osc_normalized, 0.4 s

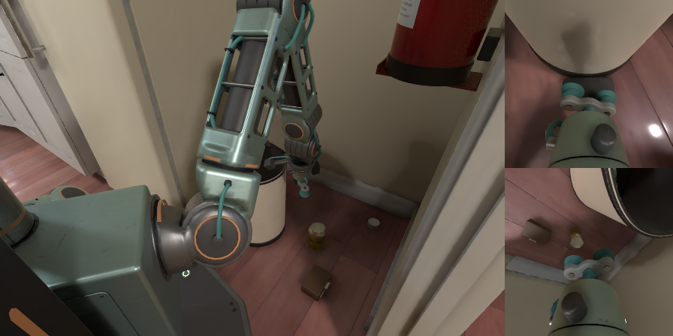R 349 -510 290, 20 -14 -97, 98 3 20, 40. L 431 -271 14, 20 -69 -69, -98 -20 -8, 40. Camera -238 -254 869, 77 -14 -62, -23 -97 -5

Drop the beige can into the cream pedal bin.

[-0.004, -0.261, -0.504, 0.052, 0.030, -0.074, -1.00, 0.000, 0.000, 0.000, 0.000, 0.000, 0.000, -1.00]
